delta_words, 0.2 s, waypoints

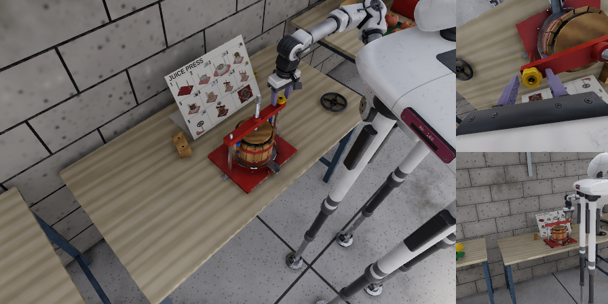R 199 837 856, 0 100 0, -82 0 -57, 54. Base. Camera 1806, 0 81 59, 100 0 0

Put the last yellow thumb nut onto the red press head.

R up 17 away 1 tipaway 0 B500500500
